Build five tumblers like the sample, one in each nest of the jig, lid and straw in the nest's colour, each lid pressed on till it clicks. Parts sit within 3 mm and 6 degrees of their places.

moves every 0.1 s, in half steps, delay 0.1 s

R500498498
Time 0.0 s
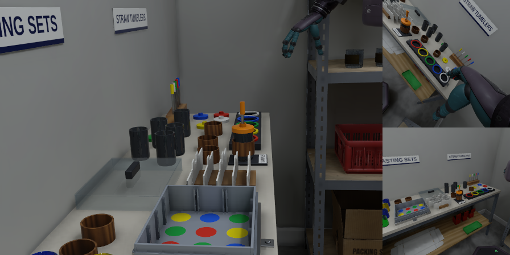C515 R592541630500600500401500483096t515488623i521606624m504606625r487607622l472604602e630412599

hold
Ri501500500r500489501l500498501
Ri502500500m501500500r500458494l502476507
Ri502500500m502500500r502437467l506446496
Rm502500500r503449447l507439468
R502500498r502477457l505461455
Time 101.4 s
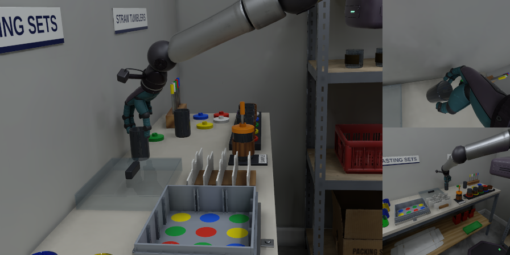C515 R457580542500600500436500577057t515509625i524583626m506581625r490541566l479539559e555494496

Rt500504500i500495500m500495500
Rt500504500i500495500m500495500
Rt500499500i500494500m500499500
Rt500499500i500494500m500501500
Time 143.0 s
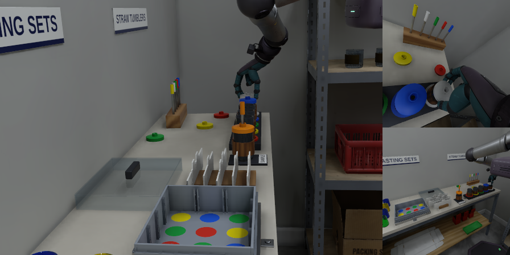C515 R544577639500600499430501571049t513513624i525577625m506576625r490543556l478542551e540497544

R503492501t500497500i500503500m500503500
R501476502t500496499i500505500m500504500
R496456505t501485499i499517500m500517500r500499502l501499504
R474438520t502487499i499515500r500498506l500499503
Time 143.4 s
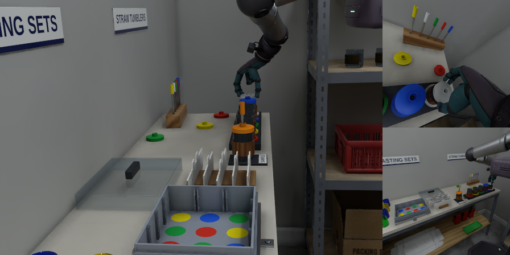C515 R544575639500600499430501571058t513508624i524582625m506581625r490543556l478542551e540496544

R449434540t501493500i499507500m500509500r500499504l501498506e489456517
R421460561t501501501r500499503l500500503e493472535
R406500574502500499500t500503501i500498500m500498500r500500502l500500503
R406546574503500501500l500500502
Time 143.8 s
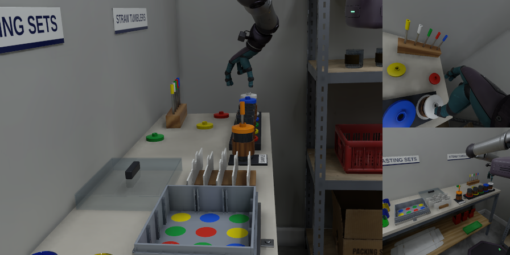C515 R536566645500600498430501571079t515499624i523593625m506593625r490541561l478540556e538490546

R417580566t500502500r500500502
R439600548r500500502e521556552
R461604529r500500502l501500501
R481590512r500500502
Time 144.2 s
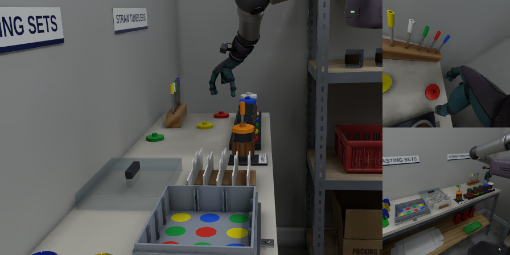C515 R522578656501600499430501571076t515501624i523592625m506592625r490541564l478540558e540493556

R493568504
R500540500r500499501l500499501
R502520499
hold
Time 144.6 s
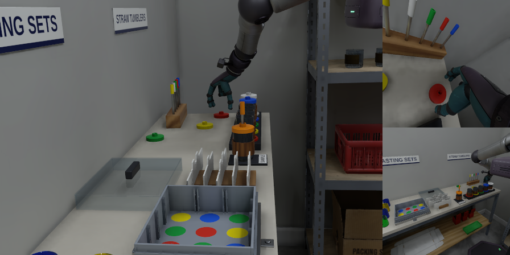C515 R521589657500600500430501571076t515501624i523592625m506592625r490540565l479539559e542500560

hold
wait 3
R502506499t500505500i500495500m500495500
R502514499
R502524499t500505500i500495500m500495500
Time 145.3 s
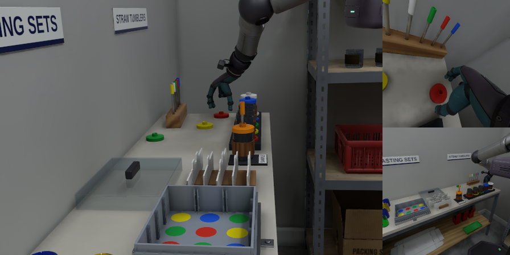C515 R521590657500600500430500571074t515502624i523591625m506591625r490540566l478539560e542501560

R502530499t500505500i500495500m500495500
R502530499t500505500i500495500m500495500
R502526499t500505500i500495500m500495500
R502520499t500505500i500495500m500495500
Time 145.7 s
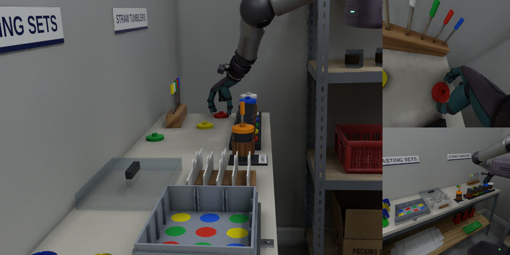C515 R521594657500600500430500571060t515509624i523584625m506584625r490540566l478539560e544503561

R502512499t500504500i500495500m500495500
Rt500499500i501500500m500495500
R502504499t500502500i500499500m500499500
Rt501508500i500497500m500498500r500500499l501500499
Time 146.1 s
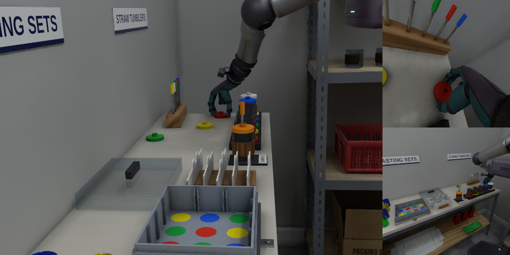C515 R521596657500600500430500571054t515511624i524580625m506579625r490540566l478539560e544505561

Rt501515499i499494500m500496500r500500497l501500497
Rt501516498i499493499m500495499
Rt501516498i499492499m500493499r500500497l501500497
Ri499491499r500500497l501500497
hold
Rr500500497l500500498
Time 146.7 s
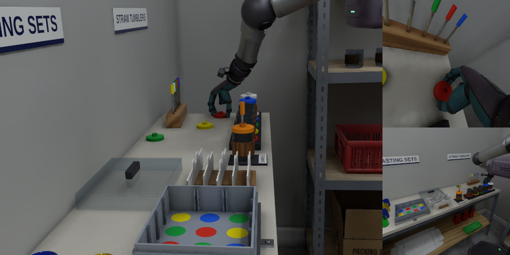C515 R521596657500600500430500571051t515513624i524580625m506579625r490540562l479539556e544505561

Rr500501497l500500498
hold
hold
R504482495i499492499r499501498l500501499e496498488
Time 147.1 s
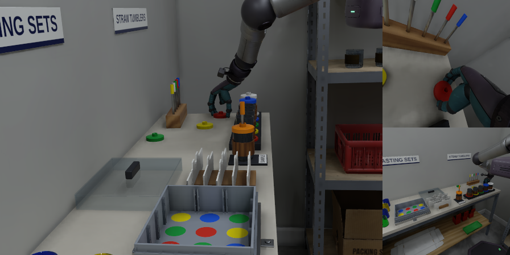C515 R520596657500600500430500571051t515513624i524579625m506579625r491540558l479539553e544505561

R505456488500498500500
R505422470
R506398447500496500500r500502499l500501499
R511396418500494500500
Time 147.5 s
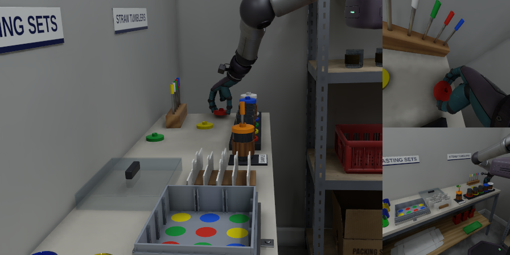C515 R521591655500600500429500571051t515513624i524579625m506579625r490541557l479540552e543503558

R514406393500494500500e480448389
R516424374500492500500e491458374
R516438366500492500500e501462364
R517452360500492500500e511464366
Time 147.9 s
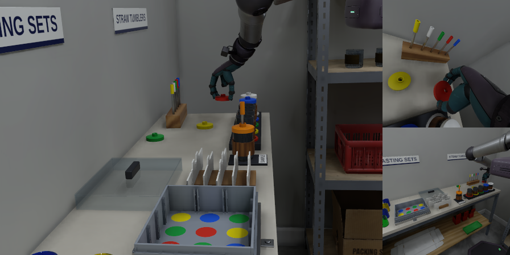C515 R522576640500600500427499568051t515513624i524579625m506579625r490543556l478541551e539494542

R517460356497492499500e521464363
R519468355497492499500
R518472353497492499500
R520478352499492498500
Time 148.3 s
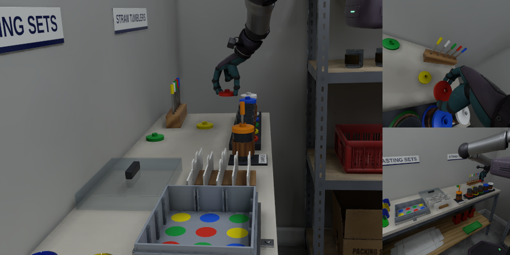C515 R525568618500600501424499565051t515513624i524579625m506579625r490543556l478541551e542488519

R518480353500492500500
R520486352500492500500
R521488354498492501500
R519492355497494499500
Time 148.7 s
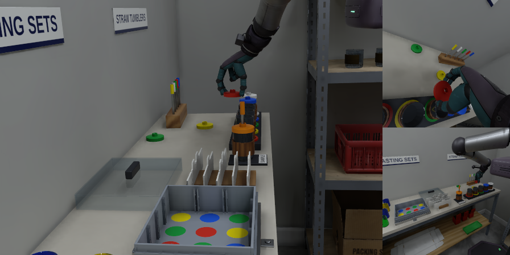C515 R527565593500600501421499562051t515513624i524579625m506579625r490543556l478541551e551482497

R518496357497494499500
R517506369499494498500
R516516388
R511526422500496500500
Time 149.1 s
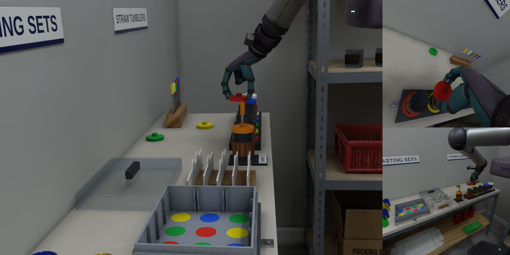C515 R530565570500600500419500559051t515513624i524579625m506579625r490543556l478541551e566474479

R508532455
R504526482
hold
R502504499
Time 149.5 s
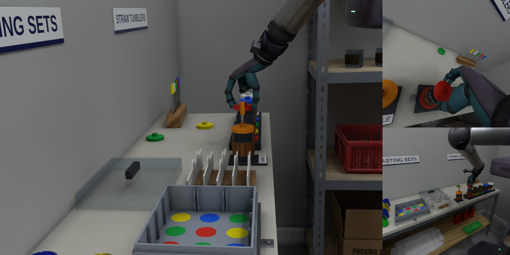C515 R531569560500600500418500558051t515513624i524579625m506579625r490543556l478541551e575475473

hold
hold
hold
Rt500515498l500501500
hold
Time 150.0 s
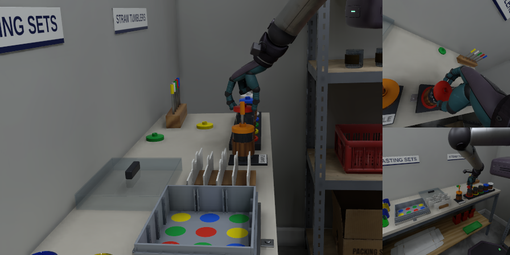C515 R531570560500600500418500558051t515513624i524579625m506579625r490543556l478541551e575475472

hold
hold
hold
R502500504
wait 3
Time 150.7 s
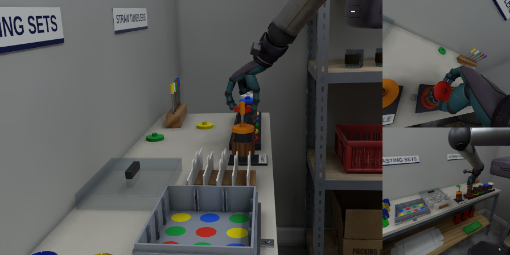C515 R531570560500600500418500558051t514513624i524579625m506579625r490543556l478542551e575475473

R503506496509500491500e515498490
R503512492520500483500e526492484
R500516491526500480500
R497516490525500483500
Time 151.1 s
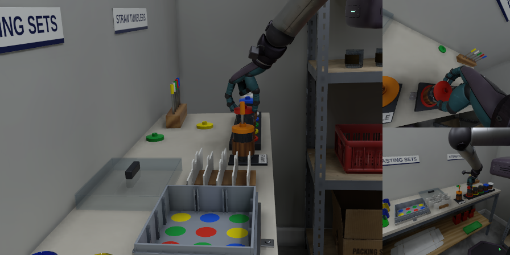C515 R532571559505600506418501558051t514513624i524579625m506579625r490543556l478542551e576475472

R498512496517500489500
R499510498
R503506505
R506506508
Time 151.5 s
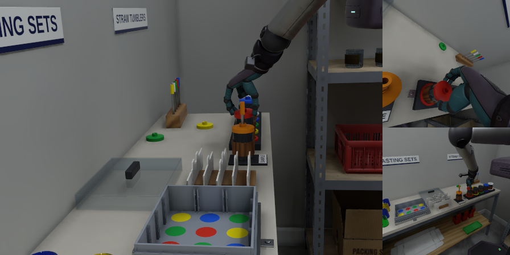C515 R531573559512598515418501558051t514513624i524579625m506579625r490543556l478542551e578473471

R507504510494500505500
R509506509486500512500
R506506508481500515500
R505508506479500516500
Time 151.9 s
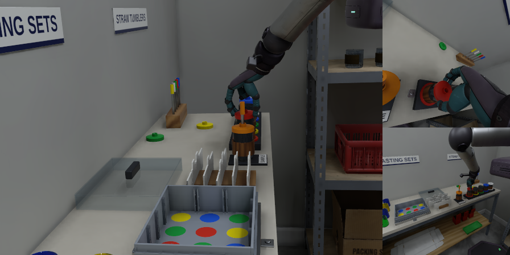C515 R532574560508599511418500558051t514513624i524579625m506579625r490543556l478542551e579476470

R503504505483500511500
R502502504490500507500
hold
hold
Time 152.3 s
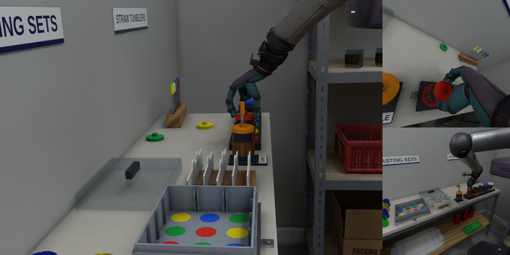C515 R532575560503600503418501558051t514513624i524579625m506579625r490543556l478542551e579483471

hold
R503504501t502521497i499489499m500490497
R502510499t504538490i498481497m500482494r500500501l501500501
R502516499t506554478i497471493m500473490
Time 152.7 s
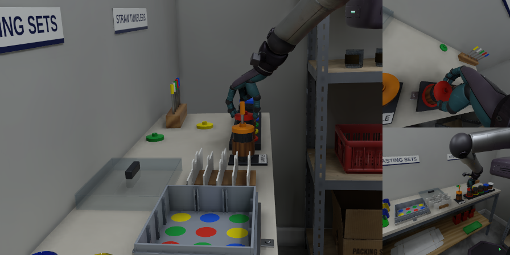C515 R532576560502600503418500558050t514513624i524579625m506579625r490543556l478542551e579484471

R502520499
R502524499t507555477i497470492m500473490r500500499l500500499
R500528500i498470492
R500530500t507555476
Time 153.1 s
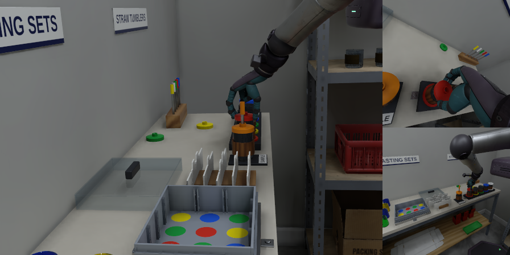C515 R532577560502600503419500558049t514514624i523579625m507578624r490543557l478542551e579485471

Re512532501
R501528497
R501524497
R501516497
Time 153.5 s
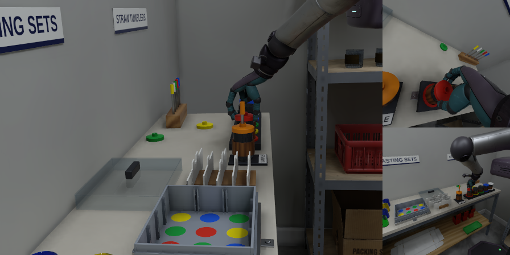C515 R532577560501600503419499558048t514514624i525577625m507577624r490543556l478542551e580487471

R502506499e510512497
R502502499e510510497
R502498499
R502498499
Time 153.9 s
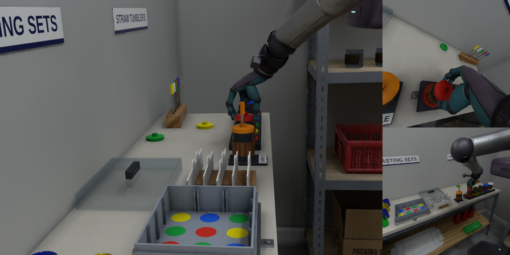C515 R532577560502600503419500558048t514514624i526577625m507578624r490543556l478542551e581488470

hold
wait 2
R500498500t503531493i497485498m499486497
R500496500t500499500i500499500m500499500
Rt500498500i500502500m500502500
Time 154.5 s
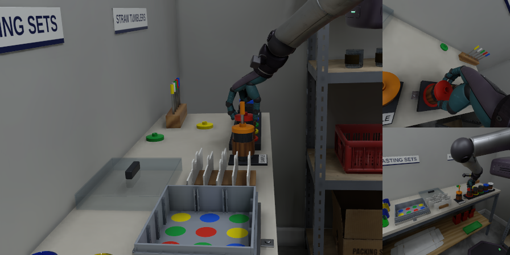C515 R532577560502600503418500558049t514514624i525578625m506578625r490543556l478542551e582488470

R501492502t500496500i500504500m501504500
R502476504t501490499i500510500m500510500r500499502l500499501
R497458506500504500500t501484499i499517500m500518501r500497503l501497503
R468446517500508500500t501490500i499510500m500511501r500498506l501498505
